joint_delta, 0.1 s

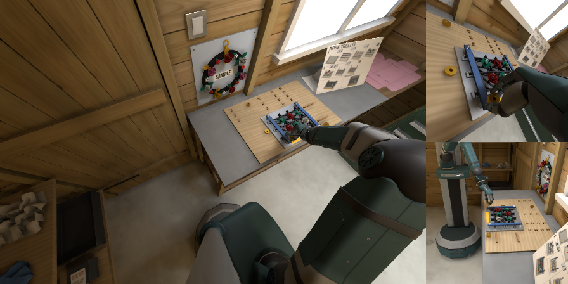R joints -36 41 103 -1 0, 537 371 894, 0 0 -100, 81 59 0, 21, tips 15 28 124, 25 63 126, 6 65 125. Torso joints 654. Base. Head 63 63. Camera -31 230 1585, 21 41 -89, 89 -45 0

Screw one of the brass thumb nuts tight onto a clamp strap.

R501500499501499485t503521493i498488496m500492497 B500500500
